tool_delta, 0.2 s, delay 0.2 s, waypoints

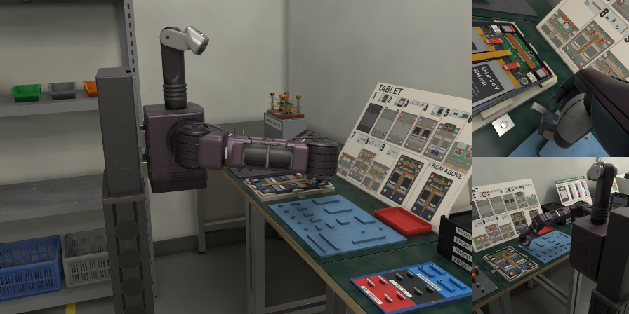R 247 527 1427, -8 99 10, 75 0 66, 0, tips 14 30 91, 15 46 92, 5 37 58, -8 34 52, -18 33 47. Base. Camera 565, -1 28 96, 100 2 0

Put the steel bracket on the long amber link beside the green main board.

R586551511496500537500t500504499i500497499m500500500r500500500l500500501 B501500500
